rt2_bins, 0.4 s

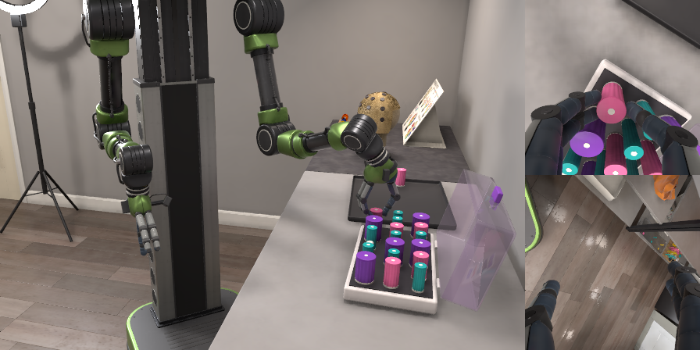R 335 -219 32, 49 0 -87, 87 0 49, 126, tips 0 -75 146, 12 74 147, -12 74 147. L 516 376 99, -1 -2 -100, 27 96 -2, 28, tips 0 23 145, 12 -22 147, -12 -22 146. Base. Camera 1506 -440 636, -85 40 -33, 43 90 0

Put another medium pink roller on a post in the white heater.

0 128 128 128 128 128 128 0 128 128 128 128 128 128 128 128 128 126 131 144 128 128 130 176 128 131 128 128 123 128 128 124 128 128 128 128
